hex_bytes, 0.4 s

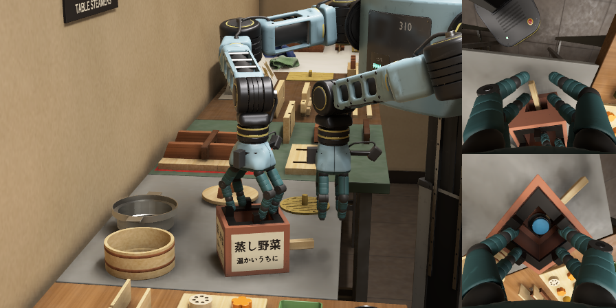R 38 505 1403, -1 100 1, 81 1 -59, 54, tips 18 -35 131, 19 35 131, -19 34 131, -19 -35 131. L 190 510 1403, 0 100 0, -5 0 -100, 26, tips 19 21 131, 19 -21 131, -19 -21 131, -19 21 131. Base. Camera 1471, 0 27 96, 100 1 0

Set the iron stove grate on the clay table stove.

7FC7F98038047EC80286A7FB7A380680D89C80D80D88F81680D76981A800800800800800800C43800800800800800800800800800800800800800800800
